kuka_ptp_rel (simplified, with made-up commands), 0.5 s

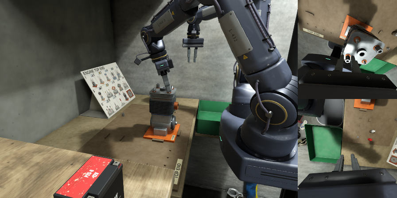R joints -89 10 -114 100 -9 75 55, 340 -384 1111, 0 0 -100, 98 20 0, 21. L joints -31 38 1 86 -4 78 -126, 398 -16 1038, -28 -9 -96, 31 -95 0, 21. Torso joints 530. Base. Camera 242 742 1242, 29 -91 -31, -95 -30 -1

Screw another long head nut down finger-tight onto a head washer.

R: PTP_REL {A1 0.06, A2 -0.11, A3 0.16, A4 -0.06, A5 -0.11, A6 0.04, A7 0.11}
L: PTP_REL {A1 -12.24, A2 -8.68, A3 -14.39, A4 13.16, A5 4.67, A6 -18.55, A7 54.15}
